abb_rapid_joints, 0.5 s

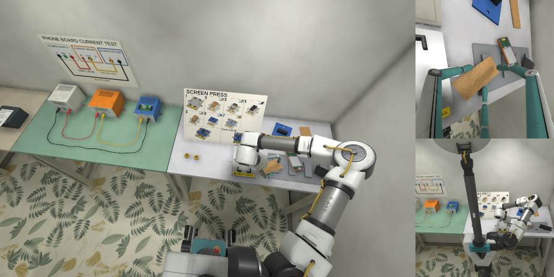R joints 110 36 -127 111 -110 92 20, 502 -292 33, 23 -59 -77, -61 -71 36, 66, tips 0 -39 200, 34 20 200, -34 20 200. Torso joints 337. Base. Camera 84 -1 996, 50 5 -87, 10 -100 0
MoveAbsJ [110.5,35.5,-127.1,110.6,-110.0,91.8,19.6], vmax, fine, tool0;
g_MoveTo 66.1;
Set_thumb [0.0,-39.5,199.7];
Set_index [34.2,20.0,199.7];
Set_middle [-34.0,19.7,199.7];
Set_torso [337.3];
Set_base [0.0,0.0,0.0];

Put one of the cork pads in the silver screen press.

MoveAbsJ [110.1,35.1,-127.0,110.6,-110.0,91.8,20.1], vmax, fine, tool0;
g_MoveTo 35.0;
Set_thumb [0.0,-27.6,198.1];
Set_index [21.8,12.8,197.8];
Set_middle [-21.7,13.1,198.2];
Set_base [-0.1,-0.1,0.0];
